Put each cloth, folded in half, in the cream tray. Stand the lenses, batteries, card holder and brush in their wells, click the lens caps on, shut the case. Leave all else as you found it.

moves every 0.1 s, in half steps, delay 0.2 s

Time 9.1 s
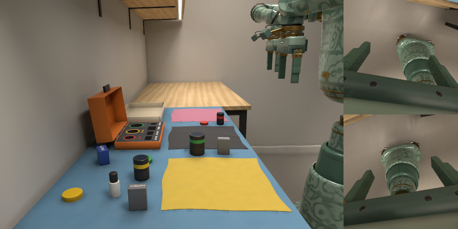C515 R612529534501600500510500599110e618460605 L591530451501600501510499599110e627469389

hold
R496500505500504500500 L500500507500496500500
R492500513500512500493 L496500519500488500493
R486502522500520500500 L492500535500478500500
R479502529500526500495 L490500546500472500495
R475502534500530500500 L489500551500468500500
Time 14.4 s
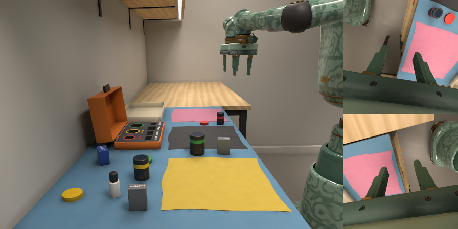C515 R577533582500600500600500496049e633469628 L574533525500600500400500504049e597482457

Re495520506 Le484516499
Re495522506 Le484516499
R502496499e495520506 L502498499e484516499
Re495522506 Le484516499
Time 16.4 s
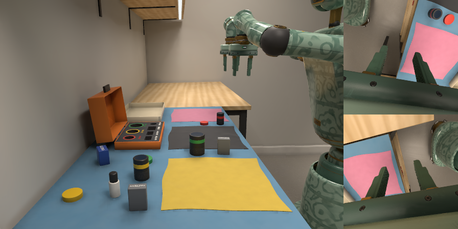C515 R577532582500600500600500496049e626492633 L574533525499600500400499504049e582499457

Re497504499
hold
hold
hold
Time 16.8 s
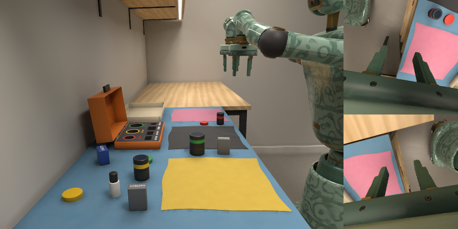C515 R577533582500600500600500496049e626494633 L574533525500600500400500504049e581500457

hold
hold
hold
B501500500
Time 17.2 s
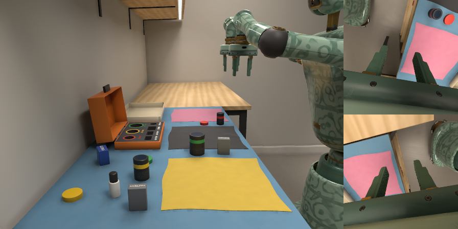C515 R577533582500600500600500496049e626493633 L574533525500600500400500504049e581500457

B502500500
B504500500
B506501500
B508501500
B509500500
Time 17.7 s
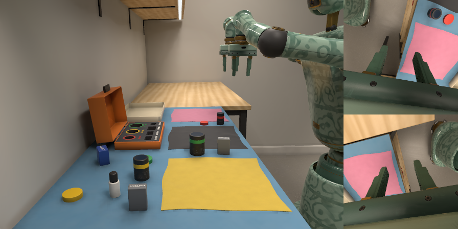C515 R576533582500600500600500496049e625493633 L573533525500600500400500504049e580500457

B511500500
B512501500
B514501500
B515501500
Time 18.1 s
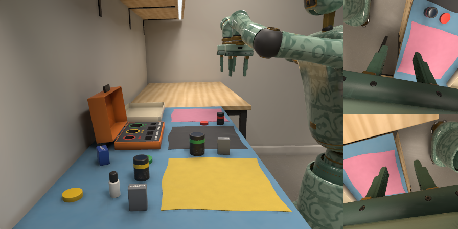C515 R572533582500600500600500496049e621493633 L570533525500600500400500504049e576500458

B517501500
B518501500
B519501500
B519502500
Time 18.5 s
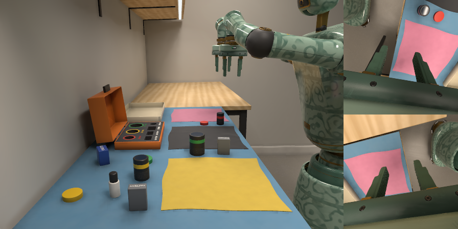C515 R566533582500600500600500496049e614493634 L563533526500600500400500504049e570500458

B520502500
B521501500
B521501499
B521502499
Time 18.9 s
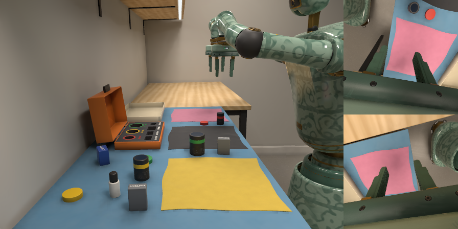C515 R557533583500600500600500496049e606493634 L555533526500600500400500504049e562500458

B522502500
B522501500
B522501500
B521501500
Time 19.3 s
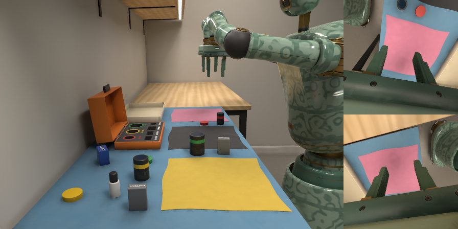C515 R548533583500600500600500496049e597493634 L546533526500600500400500504049e552500459

B520501500
B520502500
B519502500
B518501500
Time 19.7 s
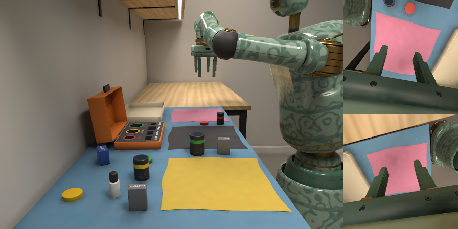C515 R539533584500600500600500496049e588493635 L536533527500600500400500504049e543500459

B518501500
B517501500
B515501500
B513501500
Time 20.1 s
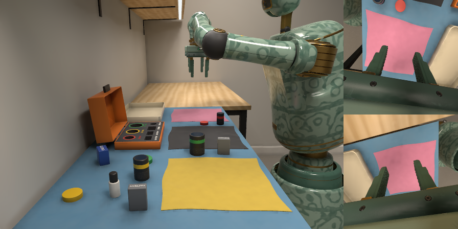C515 R531533584500600500600500496049e580493635 L528533527500600500400500504049e535500459

B512501500
B510500500
B509500500
B507501500
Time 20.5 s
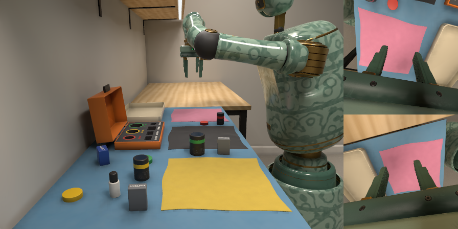C515 R525533584500600500600500496049e574493635 L522533527500600500400500504049e529500459

B505501500
B503500500
hold
hold
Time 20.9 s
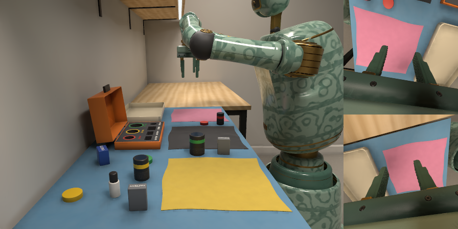C515 R522533584500600500600500496049e571493635 L519533527500600500400500504049e526500460

hold
hold
hold
R506518498 L506518498
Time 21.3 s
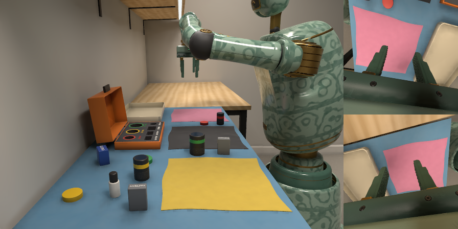C515 R522533584500600500600500496049e570493636 L519533527500600500400500504049e526500460

R513540494 L511540495
R518562490 L516562491
R519576489500502500497 L520576491500500500497
R521584488 L523582491
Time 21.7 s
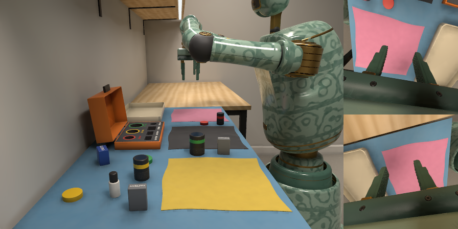C515 R523537584500600500600500496049e570496636 L520537527499600500400500505049e525503459

R524584488 L523582491502502499500
R524582488 L522582490
R524582488498500501497 L524582488500500500497
R524584488 L523582491500500500500
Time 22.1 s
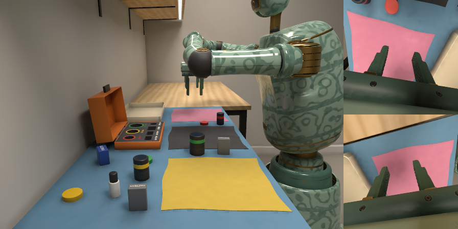C515 R527555581500600500600500495046e571505639 L524555525500600500400500505046e524516456

R522580490 L522578492
R518564490500502500500 L519564492
R512542492 L513544494
R507520495 L508522497
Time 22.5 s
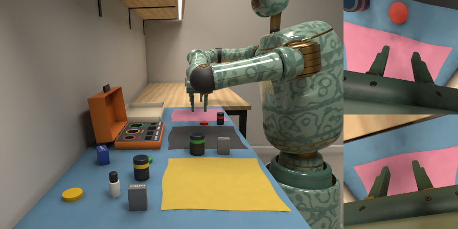C515 R532573579500600500600500495043e571514640 L529573523500600500400500505043e526528453

hold
hold
hold
hold
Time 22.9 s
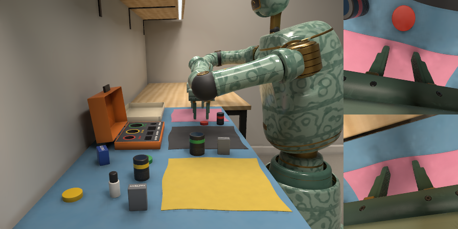C515 R534579578500600500600500494043e571517639 L531579522500600500400500505043e527532451

R503504501 L499504498
R503510501 L499508498
R504512499 L499512498
R504512499 L499512498e501498497
hold
